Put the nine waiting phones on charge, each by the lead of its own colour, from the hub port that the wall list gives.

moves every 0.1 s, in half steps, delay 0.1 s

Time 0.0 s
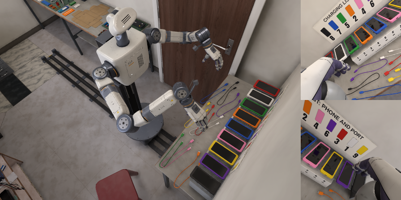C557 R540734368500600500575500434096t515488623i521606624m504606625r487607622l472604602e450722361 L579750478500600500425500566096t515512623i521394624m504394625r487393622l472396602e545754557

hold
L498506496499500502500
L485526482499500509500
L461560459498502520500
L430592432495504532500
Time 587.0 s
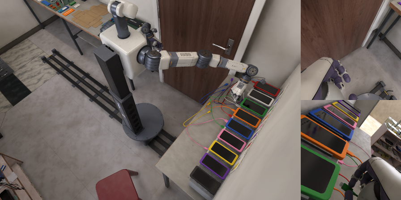C557 R624797436499599488429491431003t520532608i520554609m506546559r489544554l477543549e564733477 L487791562494574433424453455014t517474606i517433608m507457574r490460566l479461560e397783582

Rm500499503l501499502
Rt499503497i500493496m500499503r500499502
Rl501499502
Rm500500502r500499501
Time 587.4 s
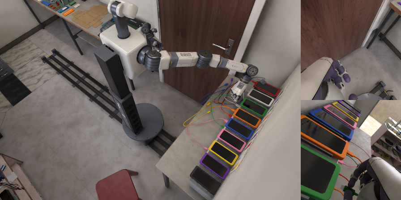C557 R624797436499599488429491431002t520532608i520554609m506545563r490543556l478542550e564733477 L487791562494574433424453455014t517474606i517433608m507457574r490460566l479461560e397783582

Ri501494496r500500501
Rm500500501r500500501
Rl500500501
Ri500494497m500499501
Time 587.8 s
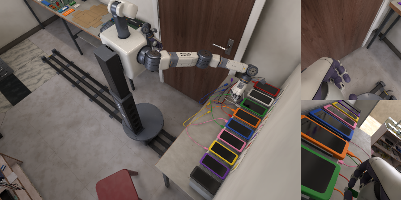C557 R624797436499599488429491431002t520532608i520554608m506545564r490543557l478541552e564733477 L487791562494574433424453455014t517474606i517433608m507457574r490460566l479461560e397783582

hold
hold
hold
hold
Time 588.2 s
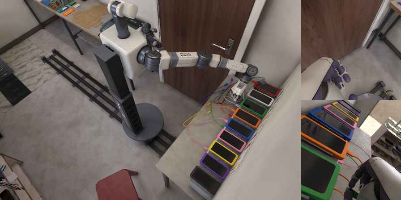C557 R624797436499599488429491431002t520532608i519554609m506544565r490543557l478541552e564733477 L487791562494574433424453455014t517474606i517433608m507457574r490460566l479461560e397783582

R495494504e498492515
R490486510e493488535
R478476518e487486559
R469468522t498503497
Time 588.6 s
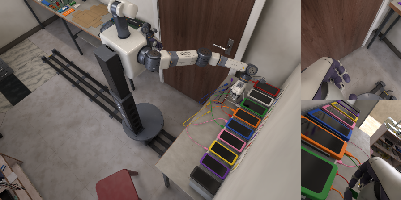C557 R623796437499599488429491431002t520532608i519554609m506544565r490543557l478541552e563732480 L487791562494574433424453455014t517474606i517433608m507457574r490460566l479461560e397783582

R456464512
R445466496498502499500
R440478472497504498500
R443490455497504498500t498504496e482498536
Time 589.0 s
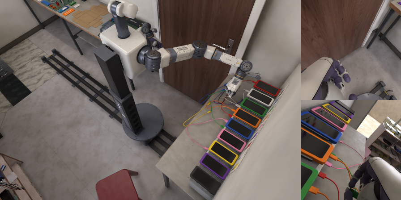C557 R613789438500599488428492431002t519532608i519554609m506544565r490543557l478541552e558730496 L487791562494574433424453455014t517474606i517433608m507457574r490460566l479461560e397783582

R446498446497504498500m500501499
R448500447497504498500
R447500444495506497500
R446500446496506495500m500500501
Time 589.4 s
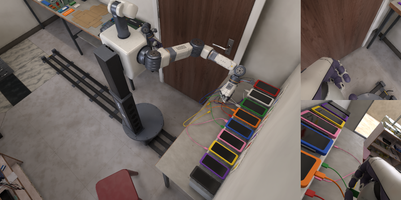C557 R602788427502599485426492433002t518532608i519555609m506545564r490543557l478541552e555731502 L487791562494574433424453455014t517474606i517433608m507457574r490460566l479461560e397783582

R446502446496504495500e495508504
R448506447498504496500t499503497e497506501
R448512447497504498500e500510496
R448518447495506497500
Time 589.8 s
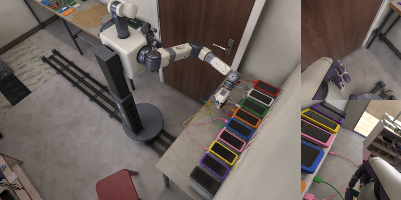C557 R591789416505598483424493436002t518533608i519555609m506545565r490543557l478541552e553733503 L487791562494574433424453455014t517474606i517433608m507457574r490460566l479461560e397783582

R451522449496506495500
R453528450496506495500
R453534453496506495500
R452540454496506495500e498526483
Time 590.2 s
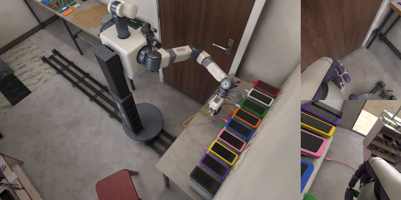C557 R581794405507598480421493439002t518533608i519555609m506545565r490543557l478541552e553737501 L487791562494574433424453455014t517474606i517433608m507457574r490460566l479461560e397783582

R456542456496506495500e499524481
R456542456496506495500e500524479
R456544456496506495500
R455542458496504495500
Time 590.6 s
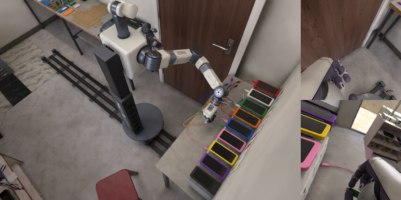C557 R571803395510597477418495443002t518533608i519555609m506545565r490543557l478541552e553743496 L487791562494574433424453455014t517474606i517433608m507457574r490460566l479461560e397783582

R456540456496504495500
R454540455496506495500
R453538453496506495500
R453534453496506495500
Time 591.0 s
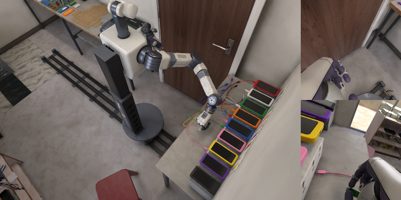C557 R562811386512596474416496446002t518533608i519555609m506545565r490543557l478541552e552749491 L487791562494574433424453455014t517474606i517433608m507457574r490460566l479461560e397783582

R453532450496506495500e503520463
R453530450496506495500
R453528450496504495500
R453526450496504495500
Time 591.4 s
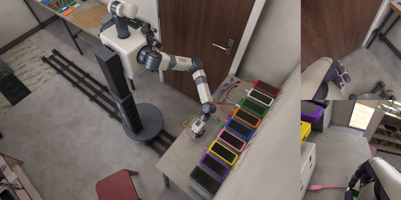C557 R553818375514594470414497450002t518533608i519555609m506545565r490543557l478541552e553754483 L487791562494574433424453455014t517474606i517433608m507457574r490460566l479461560e397783582

R452526452499506495500
R452526452498506496500
R459524456498504496500t498503497
R469518466498502496500
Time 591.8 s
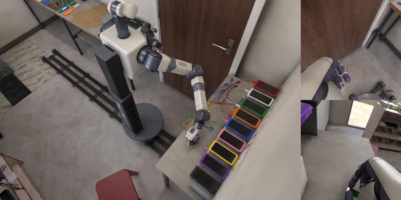C557 R543823365516593468412499453002t518533608i519555609m506545565r490543557l478541552e552760474 L487791562494574433424453455014t517474606i517433608m507457574r490460566l479461560e397783582

R483508481
hold
R499500502
hold
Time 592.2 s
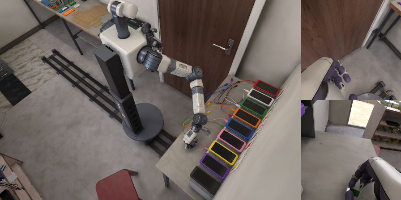C557 R540825361517593467412500453002t518533607i518555610m506545565r490543557l478541552e551762470 L487791562494574433424453455014t517474606i517433608m507457574r490460566l479461560e397783582

R500500500500502500500
hold
R500508500
R500524500
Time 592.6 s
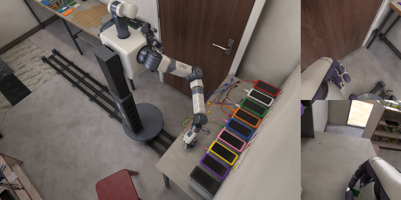C557 R540825361517593467411500454002t518533607i518555610m506545565r490543557l478541552e551762470 L487791562494574433424453455014t517474606i517433608m507457574r490460566l479461560e397783582

R500534500
R498530499
R500520500
R500510500
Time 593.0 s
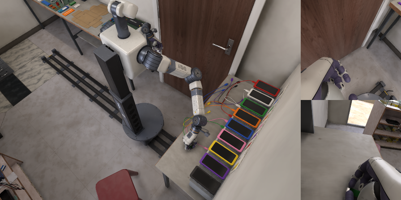C557 R540832361517593467411500454002t517533607i518555610m506545565r490543557l478541552e548765469 L487791562494574433424453455014t517474606i517433608m507457574r490460566l479461560e397783582

hold
hold
Rt500501498i501496498
Rt500500501i500499500
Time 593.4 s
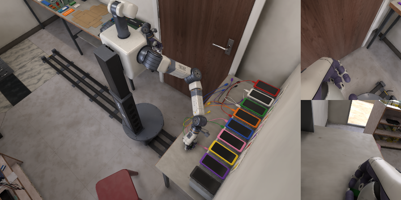C557 R540832361517593467411500454002t517533607i518555610m506545565r490543557l478541552e548765469 L487791562494574433424453455014t517474606i517433608m507457574r490460566l479461560e397783582

Rt500498500i500502500
Rt500495501i499505500
Rt499490501i498514499m500500502r500500502l500500502
Rt500495500i499511499m500501503r500498504l500500503
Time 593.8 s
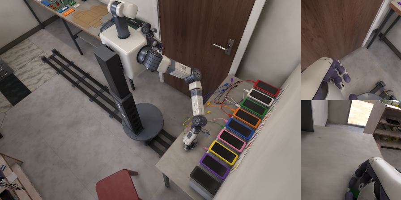C557 R540832361517593467411500454007t518529608i518558610m506545565r490543558l478541552e548765469 L487791562494574433424453455014t517474606i517433608m507457574r490460566l479461560e397783582

Rt500500498i500506498m500499507r500500504l501498505
Rm500499506r500498505
Rt500502499r500499504l500500502
Rm500500503r500499503l500500502
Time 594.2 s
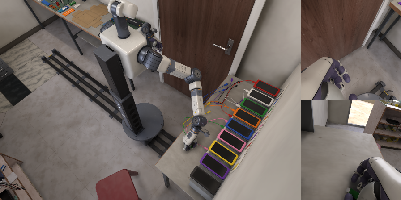C557 R540832361517593467411500454014t517527606i518567608m506544572r490541563l479539557e548765469 L487791562494574433424453455014t517474606i517433608m507457574r490460566l479461560e397783582

Rr500500502
hold
R499494502
R501482503l501500501
R500470512
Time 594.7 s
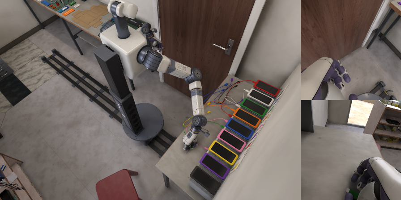C557 R540830361517593467411500454013t517528606i518567608m506544574r490541566l478539559e549764469 L487791562494574433424453455014t517474606i517433608m507457574r490460566l479461560e397783582

R501462526e515474530
R502460540
R503462543
R501470535
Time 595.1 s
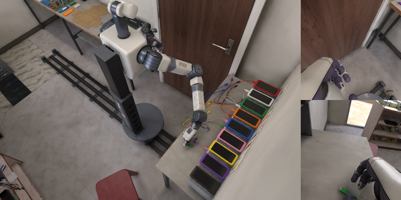C557 R540823367517593467411500454013t517528606i518567608m506544574r490541566l479539560e551760475 L487791562494574433424453455014t517474606i517433608m507457574r490460566l479461560e397783582

R500486516
hold
hold
hold
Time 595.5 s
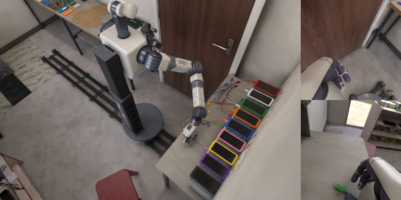C557 R540820370517593467411500454013t517528606i518567608m506544574r490541566l479539560e551758479 L487791562494574433424453455014t517474606i517433608m507457574r490460566l479461560e397783582

R498526487500508500500
R498550476500516500500
R499554474500514500500
R499548481500508500500
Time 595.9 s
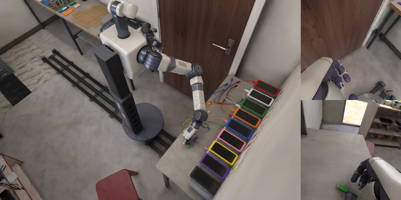C557 R540827367515593466408500460013t517528606i518567608m506544574r490541566l479539560e551760475 L487791562494574433424453455014t517474606i517433608m507457574r490460566l479461560e397783582

R500536493500504500500
R497524501
R499512502
hold
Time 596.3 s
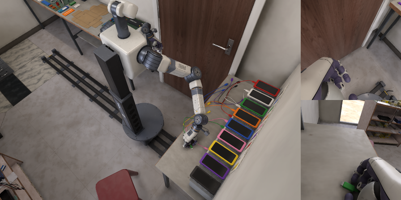C557 R539833366514593465407500463013t518527606i518567608m506544574r490541566l479539560e548764471 L487791562494574433424453455014t517474606i517433608m507457574r490460566l479461560e397783582

hold
hold
Rt499505500i500495500
hold
hold
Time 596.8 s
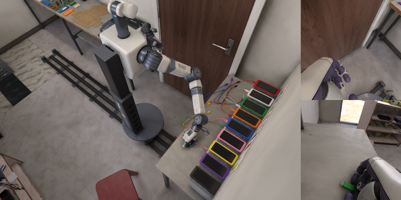C557 R539833366514593465407500463011t518528606i518565607m506544574r490541566l479539560e548764471 L487791562494574433424453455014t517474606i517433608m507457574r490460566l479461560e397783582

Ri500496500
Ri500496500
Rt499499500i500496500
Rt499497500i500496500
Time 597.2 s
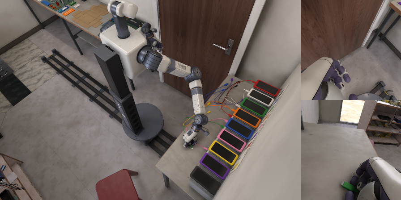C557 R539833366514593465407500463006t518531606i518560607m506544574r490541566l479539560e548764471 L487791562494574433424453455014t517474606i517433608m507457574r490460566l479461560e397783582

Ri500496501
Ri500496501
Ri500496501
Ri501495500
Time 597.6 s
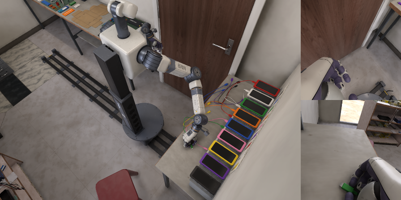C557 R539833365514593465407500463006t518529606i519556608m506544574r490541566l479539560e548764471 L487791562494574433424453455014t517474606i517433608m507457574r490460566l479461560e397783582

Ri501495500
Ri500499500
Rt500503499i500498498m500500499r500500499l500500499
Rt501507498i501495496m500500497r500500497l500500497
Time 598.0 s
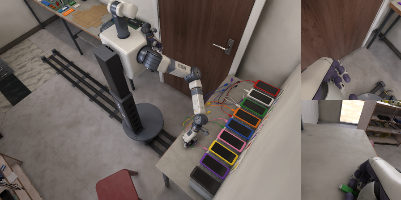C557 R539833365514593465407500463005t518528606i519553608m506544574r490541566l479539560e548764471 L487791562494574433424453455014t517474606i517433608m507457574r490460566l479461560e397783582

Rt500508498i501493496
R502502501t500507498m500500497r500500497l501500497
R500498500t500507497i502490495m500500497r500500497l501501498
R500490500m500500497l501501498
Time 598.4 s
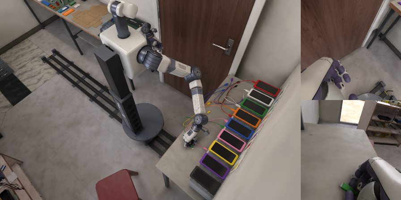C557 R540833366514593465407500463002t518532607i519555609m506544571r490540562l479540556e548764471 L487791562494574433424453455014t517474606i517433608m507457574r490460566l479461560e397783582

R500482500m500500497r500500497l500500498
R500470500t500503497i501492495m500500497l500500498
R500462500t500501498i501494497m500500497r500501497l500500498
R500466500i501494497m500500497l500501498e515480506
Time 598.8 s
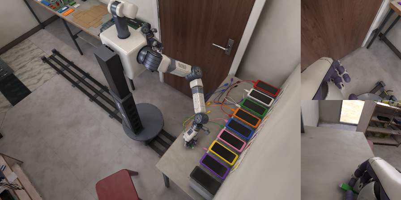C557 R539829366514593465407500463002t518533607i519555609m507544567r490540559l479540554e550763472 L487791562494574433424453455014t517474606i517433608m507457574r490460566l479461560e397783582

R500482500e510486503
Rr499501499
hold
hold
R498462508499498502500
